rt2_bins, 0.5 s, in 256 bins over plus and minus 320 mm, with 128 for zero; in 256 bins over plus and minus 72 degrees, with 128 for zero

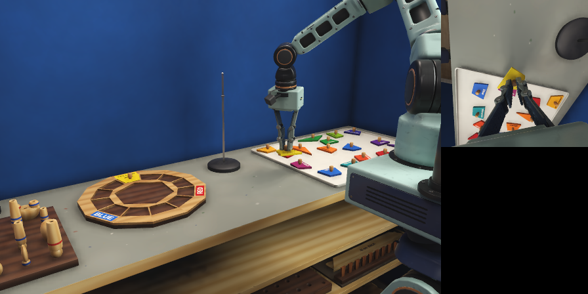R 502 -41 96, 5 -10 -99, 87 50 -1, 11. Base. Camera -357 744 448, 81 -51 -30, -53 -85 -2

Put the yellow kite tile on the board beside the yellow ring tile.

0 135 184 128 129 127 211 255 128 128 128
